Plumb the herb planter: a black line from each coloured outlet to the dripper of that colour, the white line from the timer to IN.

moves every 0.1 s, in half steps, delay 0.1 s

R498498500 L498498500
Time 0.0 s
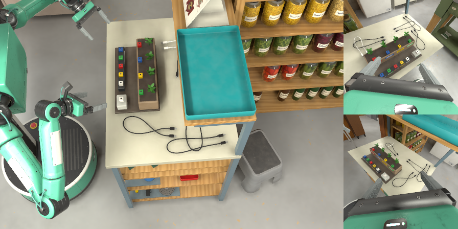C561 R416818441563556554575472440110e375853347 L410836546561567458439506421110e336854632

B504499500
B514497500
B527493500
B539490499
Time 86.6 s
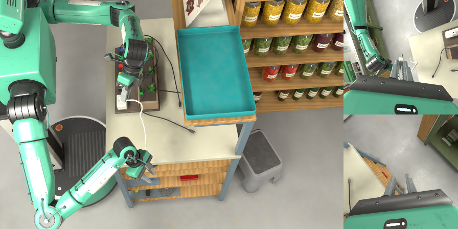C561 R470865374542588479455500411028e377846333 L448802431473589464538544582011e441794531

L496500501
hold
hold
hold
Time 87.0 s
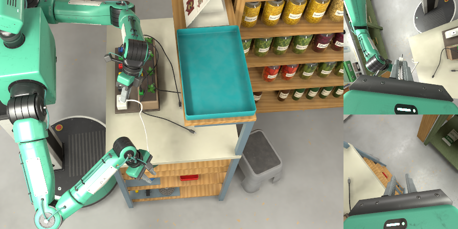C561 R470865374542588479455500411028e377846333 L448802431473589464538544582011e441794531

hold
hold
hold
hold
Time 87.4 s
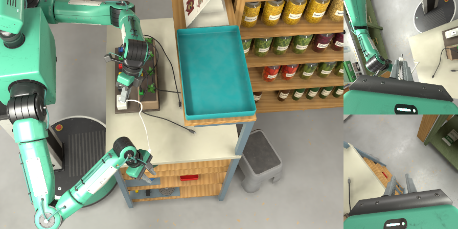C561 R470865374542588479455500411028e377846333 L448802431473589464538544582011e441794531

hold
hold
hold
hold
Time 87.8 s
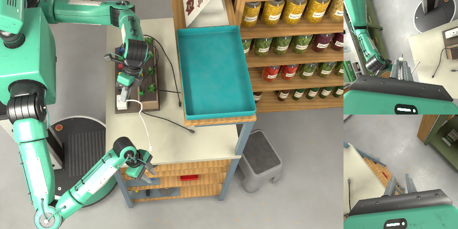C561 R470865374542588479455500411028e377846333 L448802431473589464538544582011e441794531

hold
hold
hold
hold
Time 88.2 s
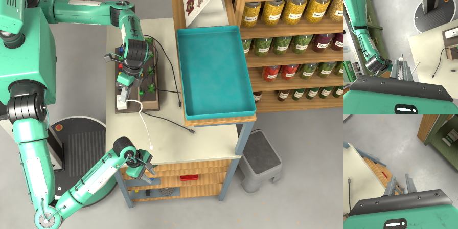C561 R470865374542588479455500411028e377846333 L448802431473589464538544582011e441794531

hold
hold
hold
hold
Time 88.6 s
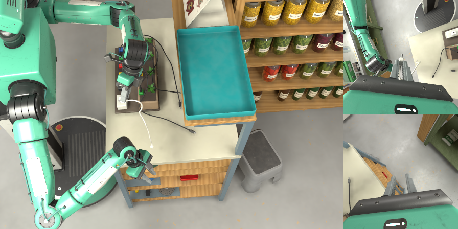C561 R470865374542588479455500411028e377846333 L448802431473589464538544582011e441794531

hold
hold
hold
hold
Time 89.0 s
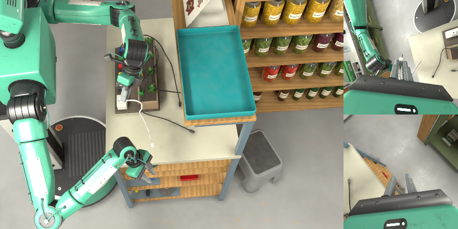C561 R470865374542588479455500411028e377846333 L448802431473589464538544582011e441794531

hold
hold
hold
hold
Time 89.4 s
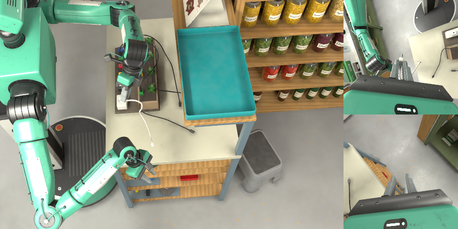C561 R470865374542588479455500411028e377846333 L448802431473589464538544582011e441794531

hold
hold
hold
hold
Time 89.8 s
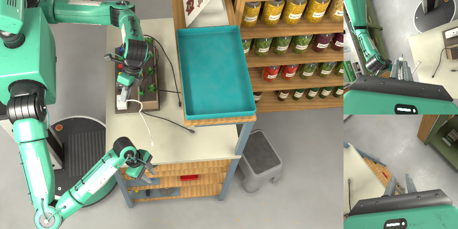C561 R470865374542588479455500411028e377846333 L448802431473589464538544582011e441794531

hold
hold
hold
hold
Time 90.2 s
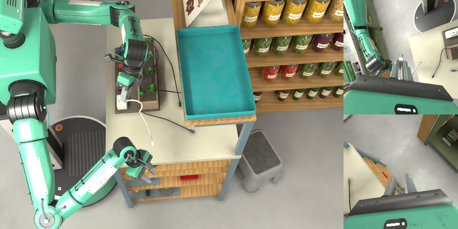C561 R470865374542588479455500411028e377846333 L448802431473589464538544582011e441794531

hold
hold
hold
L492512515503502505500e500494512
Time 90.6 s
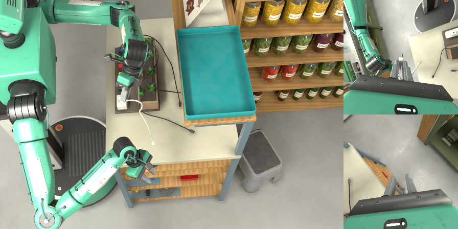C561 R470865374542588479455500411028e377846333 L448802431473589464538544582011e441794531

L487532530507506509500e504498527
L481562556510510514500e502528541
Re506508503 L476588575509516518500e500560551
L477604585504518513500
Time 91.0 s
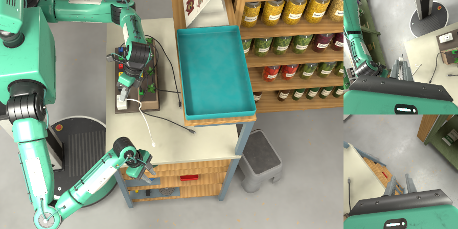C561 R470865374542588479455500411028e376845333 L445812439464589471539543582011e441796537

L485610585496520501500
L498610577484520485500
L512610569474518472500
L512604565468514461500
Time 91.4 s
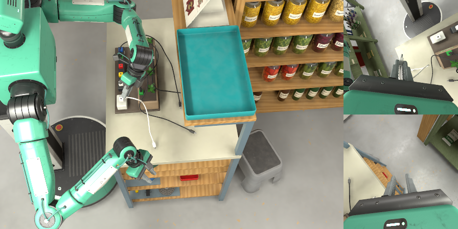C561 R470865375542588479455500411028e377846333 L444835455463588470551546572011e439813553

L507592562463512452500e438594614
L490576563462512446500
L474562563463510442500
L460550563463506440500
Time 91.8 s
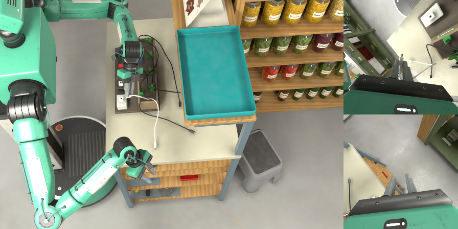C561 R470865375542588479455500411028e377846333 L444854468491586449573540555011e426832578

L454544564463506440500
L451546565465504440500
L449550565466502442500
L450562561473500449500
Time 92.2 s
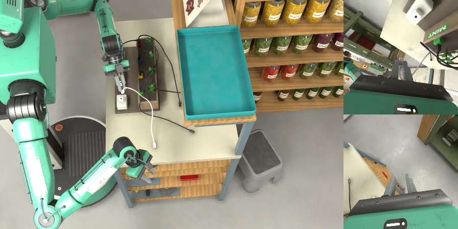C561 R470865375542588479455500411028e376846333 L435865482523567429588517544011e398846604

L455570554480500460500
L472566534487500478500
L490552515
L500528502
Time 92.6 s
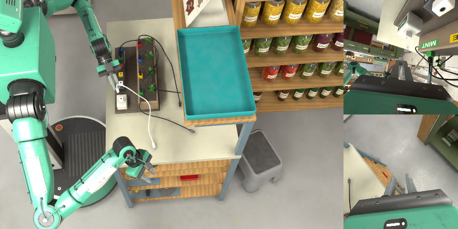C561 R470865375542588479455500411028e377846333 L427879491536550421591500542011e369851618

L500508500
hold
hold
L498498502500500498500
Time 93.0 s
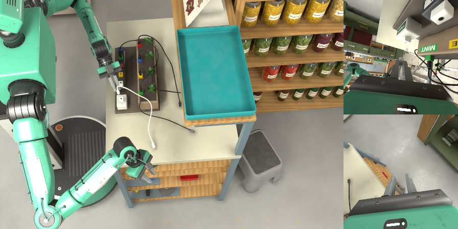C561 R470865375542588479455500411028e377846333 L427882491536550422591501542011e368852618

hold
L504510499
L510528498502498500500
L510540498504498503500
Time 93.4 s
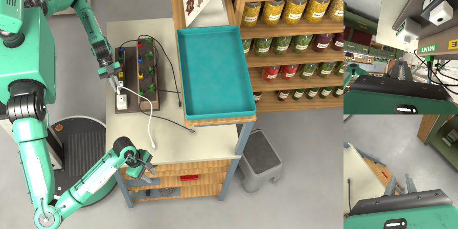C561 R470865375542588479455500411028e377846333 L428883491537550422591500542011e368852618

L504538499
L500528500
L498520502
L498514502
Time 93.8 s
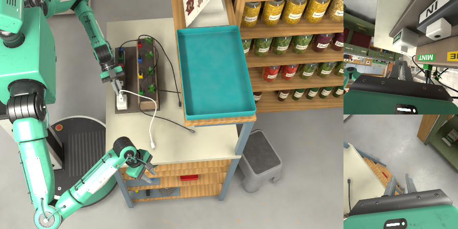C561 R470865375542588479455500411028e377846333 L429891491537552423590500543011e368855616

L498512502
L498514502
hold
hold
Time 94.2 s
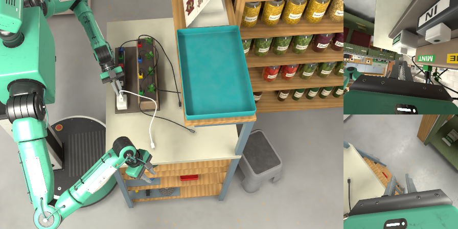C561 R470865375542588479455500411028e377846333 L429891491537550422590499543011e367855616

L500510500
L500506500
L498506502
L497504504
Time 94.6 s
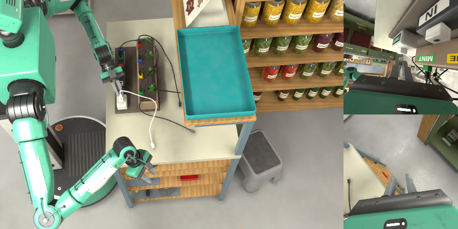C561 R470865375542588479455500411028e377846333 L429891491537551422590500543011e368855616

L497504506502500500500
L495504507
hold
L495504509
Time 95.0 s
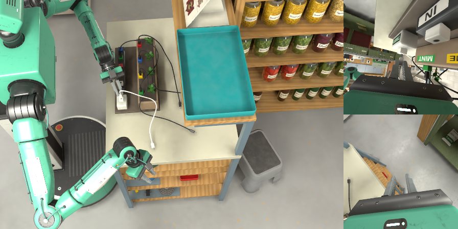C561 R470865374542588479455500411028e377846333 L429891491537551422590500543011e367854616

hold
L497502506
hold
hold
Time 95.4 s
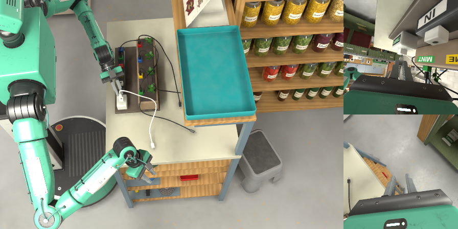C561 R470865374542588479455500411028e377846333 L429892491537551422590500543011e367854617

L498506502
L500510500
L500510500
hold
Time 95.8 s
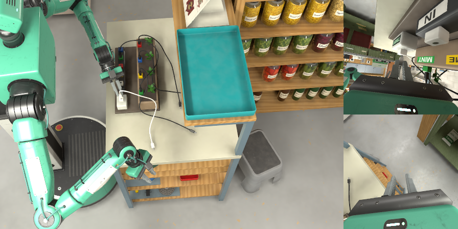C561 R470865375542588479455500411028e377846333 L429892491537551422590500543011e367854616

hold
L500514500506500503500
L500522500510500504500
L500528498513500506500
L502534498515500508500
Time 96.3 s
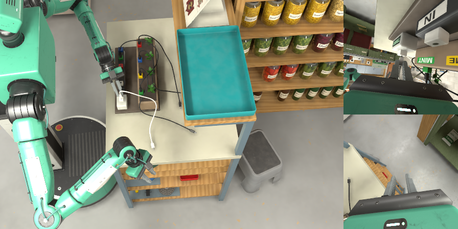C561 R470865375542588479455500411028e377846333 L429893491536552423591500542011e368855616

L500534498507500505500
L500534502498498500500
L500526502490498496500
L499524504492500497500
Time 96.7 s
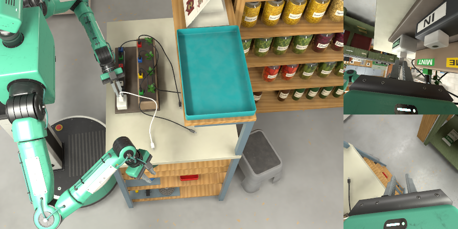C561 R470865375542588479455500411028e377846333 L429894491536552423591499542011e368855616

L499516504
L499506504507498505500
L499500504
L499494504
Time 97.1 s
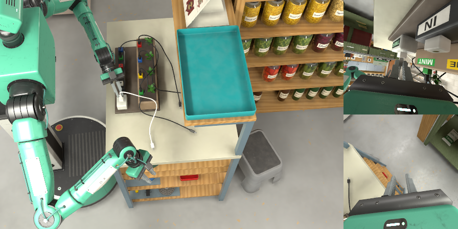C561 R470865374542588479455500411028e377846333 L429894491537548420591500542011e366855616

hold
hold
L499494504500500500518
hold
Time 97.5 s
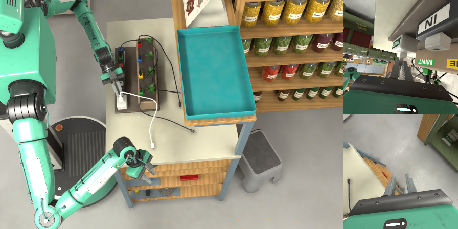C561 R470865374542588479455500411028e377846333 L429894491537550422590500543011e367855616

hold
hold
L495498503
L490490515
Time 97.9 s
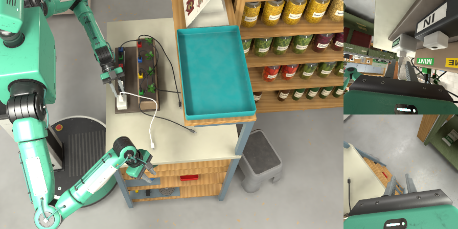C561 R470865375542588479455500411028e377846333 L429893491537550422590500543029e367855616

L483478532
L473454557
L465432571500500502500
L468412562497494518500
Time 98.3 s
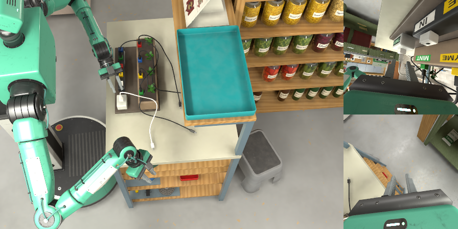C561 R470865375542588479455500411028e377846333 L426889498537550422590500543029e363848622

L480402539496486536500
L493402509494478552500
L503410482495474560500e558488493
L514426462494472564500
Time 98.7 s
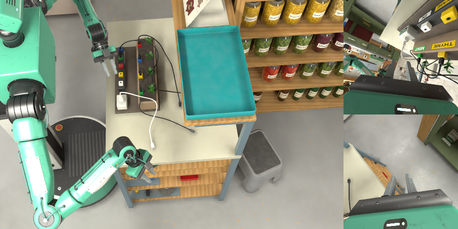C561 R470865375542588479455500411028e377846333 L421869507533556424583521551029e361833631

L524440449496468564500
L530458440498466564500
L532474434498464562500
L535486431501462561500
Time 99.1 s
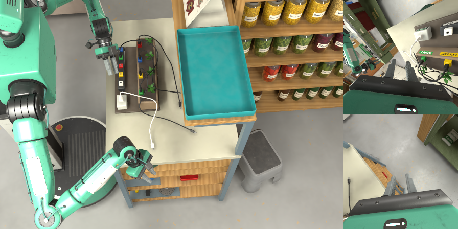C561 R470865375542588479455500411028e377846333 L426856497521566428551555566029e382838621

L535496431503460561500
L537504433505456559500
L537512433505454557500
L538520435506452556500
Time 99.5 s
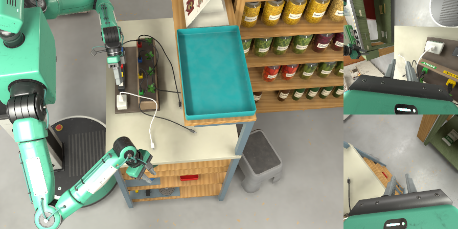C561 R470865375542588479455500411028e377846333 L434855482510575434501566575029e403844602

L540526437508452554500e554512415
L540534437510450550500
L540540437511446546500
L540548439511444544500
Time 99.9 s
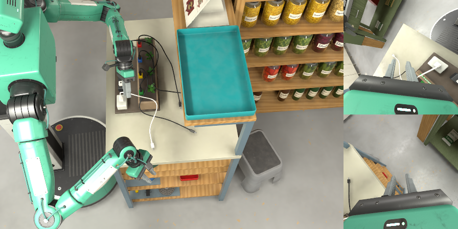C561 R470865374542588479455500411028e377846333 L443861468502581441451552570029e415847584

L541552442512444540500
L543558442513442536500
L546564440511442534500
L546570440512442530500
